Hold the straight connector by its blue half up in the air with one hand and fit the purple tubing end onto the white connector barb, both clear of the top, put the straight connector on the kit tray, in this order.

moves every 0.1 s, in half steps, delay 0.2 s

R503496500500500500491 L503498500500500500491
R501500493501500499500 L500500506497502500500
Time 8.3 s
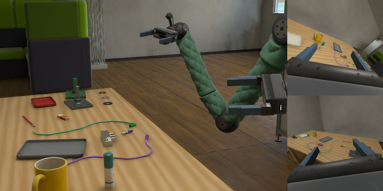C514 R505548709431507428428481567110e600651715 L549561489402507519515465592110e715596437

R500508480503502497483 L493504515496506499488
R495518460506502492500 L484512532493512499500
R491528442507504487491 L475520549489518497492
R488538425509504483500 L467526566483524494500
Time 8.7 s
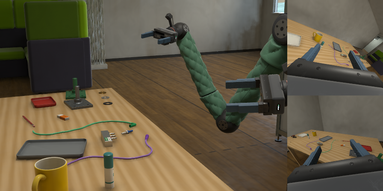C514 R505551705430510429428481567093e601652715 L547562492403508522518467593092e713594436

R487546412511506480491 L461528575480528494491e431442481
R485548408513506479500 L458530580480532494500e420436484
R487548407513506479492 L460534582479532493491e417436486
R489544415511506483500 L464530572480528494500
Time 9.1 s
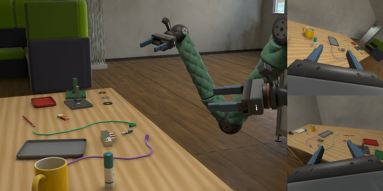C514 R501560687430525433429486569075e604653714 L539568507409516539535478591075e700584432

R492538426510504485500 L468524565483524494500
R494532436509504486491 L474520556486522494492e431444498
R495522452506504489500 L481514546489518497500e442434495
R497514469504502493500 L490508530493512499500e460430491
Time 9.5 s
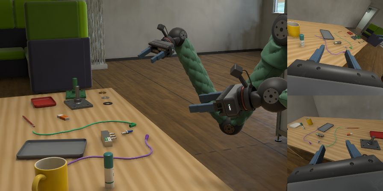C514 R499569672432538438430489570058e604653713 L531575520418525552550487586058e686574431

R502506484 L496504516496506499500e472434491
R503502489501500499500 L500502508497504497500e475434494
R500502489501500499500 L500500511497504497500e477434494
R500502489503500497500 L497500514497504500500e470428498
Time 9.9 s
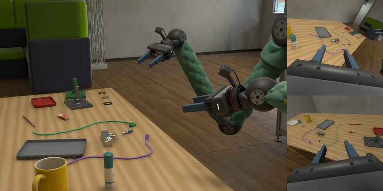C514 R498571667432542439430490571058e603653713 L529576525422528556555490583058e680560429

R500504489 L497502514497504500500e467424501
R500502489500502497500 L498504510e473420501
R500502489500502497500e492500489 L498502516497504497500e462404507
R502502487e492502494 L497502525497506497500e448382515
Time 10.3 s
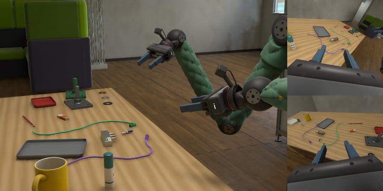C514 R497573665433544440430490571058e603653713 L528577527423529557557491582058e676545428

R502506487503500497500e487504496 L496504524e443362525
R500502489503500497500e489496497 L498500510497502500500e447354532
R502502490 L503502500494502500500e459380532
R503502489500502497500 L503500506e464424527
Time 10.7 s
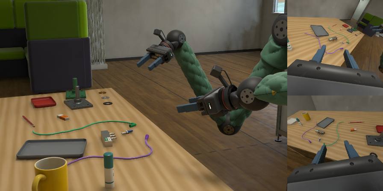C514 R497574662433546441431491571058e601653712 L526578529425530559560491580058e668520432

R502502487501502496500 L501502513496504499500e464454524
R500502486503500497491 L498502513496504499491e464460524
R496514470506502494500e483500483 L490512530493510499500e439436543
R492528443507504487500e471510436 L477520551487518496500e402404574
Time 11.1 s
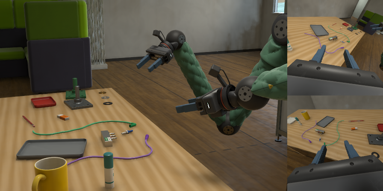C514 R497575660434548442431491572058e600653711 L526579530427532560561493579058e664509435

R488542419510506482490e463510422 L464528572483526494492e375394601
R485548408511506480500 L461534577479530493500e372412609
R488548405513506479492 L462536579477530494491e373426619
R490544407513506479500e461496443 L464532577477530494500e381436625
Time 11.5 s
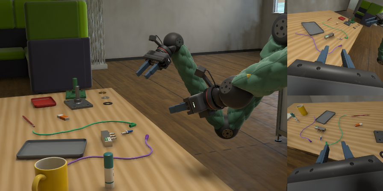C514 R494584645438559448433494574040e595654700 L519585542438541567573499568041e644492451

R492544407513506479500e463506405 L464532577479530493500e387458622
R491546405513506479500e471510380 L461532575479530493500e397482612
R490548404511506480500e479508375 L463536573479530493500e404502605
R490548407511506480500e486504382 L463534573480530494500e411516598
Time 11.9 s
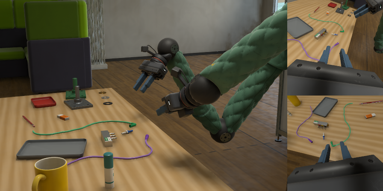C514 R491594626446572456435497576032e588655683 L510592558456554571586504550032e623482474

R491550411511506480500e490502392 L464532572480530494500e417526593
R492546424511504483500e494498408 L468528565482526496500e430532580
R495538438510504487500e501500418 L474522551483520497500e443534565
R498524458506502492500e509500424 L484514535489514497500e459532543
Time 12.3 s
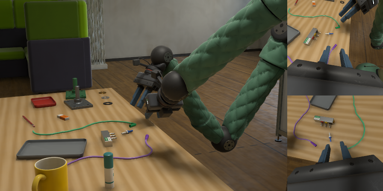C514 R488605608455582464438500578032e587656662 L502600572473566571595506531032e608484491

R499512473503502494500e509500435 L490506521493508499500
R502504487e505498465
hold
hold
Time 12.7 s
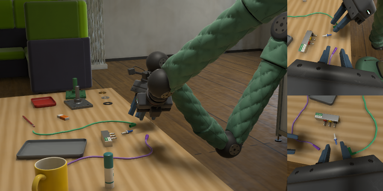C514 R488609602458585467439500579032e589656650 L499602578479570568597506524032e603486498

hold
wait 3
R503496500
hold
R506494500 L506494500
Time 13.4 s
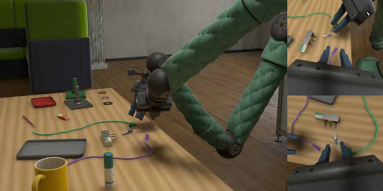C514 R488609602458585468439500579032e589656650 L499602578479570568597506524032e603486498

R506492500
L504494499
hold
hold
R499508496e504502487
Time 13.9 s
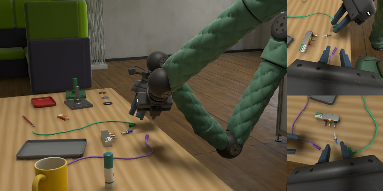C514 R488608602458585468439500579032e589656650 L500602578479570568597506524032e604486497

R494520494e516506473
R492538491e533510448
R489546491e542508428
R492544491e542504425
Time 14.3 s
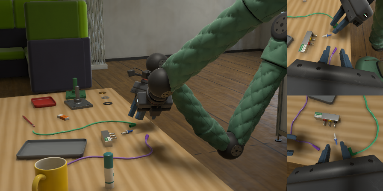C514 R487612602458585467439500579032e592657645 L500602578479570568597506524032e604486497

R493532493501500501500e532500435
R496522496e522496451
R497516497e513496462
R500506497e504496479
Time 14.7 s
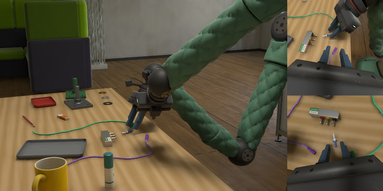C514 R485620600458585467439500579032e600658632 L500602577479570568597506524032e604486498

R501500499
hold
R503496500500500500468
hold
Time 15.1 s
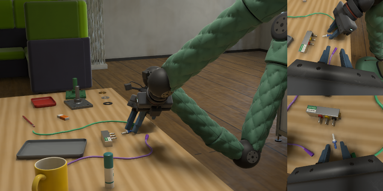C514 R484622600458585468439500579032e602658629 L500602578479570568597506524032e604486498

hold
hold
hold
hold
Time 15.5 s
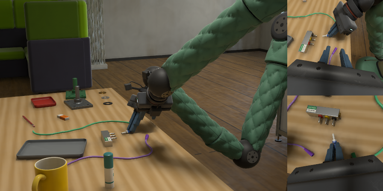C514 R484622600458585468439500579006e602658629 L500602577479570568597506524032e604486498

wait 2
R504482501e495490474 L503498500500504500500
R510466504501498501500e493482453 L504500501497506500500e487526501
R514450503503490506500e486484469 L503502503494508500500e484526507
R516444504506484511500 L503504503492512497500e481524515
R513452504507476516500 L500508506489516497500e476530521
